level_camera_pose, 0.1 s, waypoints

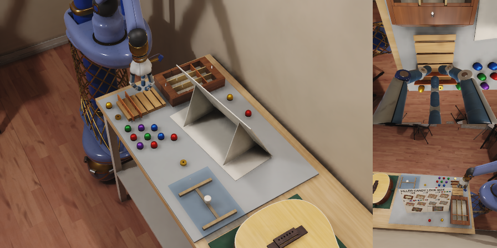R -183 1329 1442, 1 100 0, 0 0 -100, 17, tips 0 -17 147, 15 8 147, -14 8 146. Base. Camera 1441, 0 73 68, 100 0 0
R454832611501600500500500400017t500500500i500500500m500500500 B500500500

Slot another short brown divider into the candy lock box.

R444839604501600500502500400017t500500499
